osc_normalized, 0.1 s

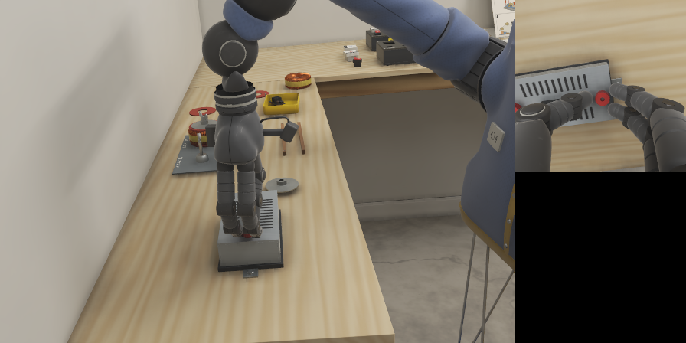R 678 148 80, 0 0 -100, 38 93 0, 22, tips 0 -22 176, 15 22 178, -15 22 178. Camera 746 914 494, -10 -91 -40, -98 15 -9

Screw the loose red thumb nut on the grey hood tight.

[0.004, 0.001, 0.000, 0.000, -0.001, 0.284, 0.69, 0.000, 0.000, 0.000, 0.000, 0.000, 0.000, 0.000, 0.000, 0.000]
